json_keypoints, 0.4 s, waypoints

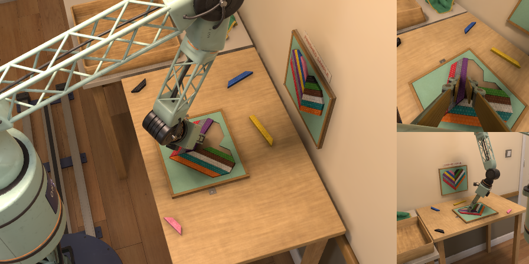R 619 153 851, 38 37 -85, 70 -71 0, 19. Camera 363 -850 2343, 15 56 -82, 95 -30 -3
{"arm": {"points": [573.3, 108.2, 952.4, 605.3, 167.1, 850.9, 633.0, 139.0, 851.0]}}

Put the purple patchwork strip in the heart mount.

{"arm": {"points": [573.5, 108.1, 952.3, 601.0, 171.6, 850.9, 637.3, 134.8, 850.9]}}
